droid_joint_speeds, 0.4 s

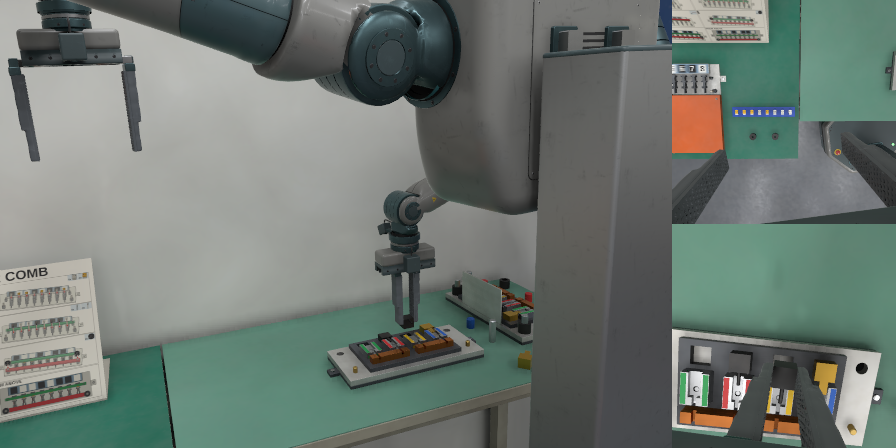R joints 65 26 -106 105 -121 71 -83, 473 -90 78, 0 -1 -100, -17 -98 1, 25. L joints 9 108 1 117 110 -91 26, 401 530 534, 0 0 -100, 0 -100 0, 128. Torso joints 927. Base. Camera -500 593 608, 86 -45 -25, -48 -88 -5

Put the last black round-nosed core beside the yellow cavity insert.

[-0.03, -0.03, -0.02, -0.07, -0.01, -0.04, -0.06, 1.00, 0.00, 0.00, 0.00, 0.00, 0.00, 0.00, -0.01, 0.00, 0.000, 0.000, 0.000, 0.000]
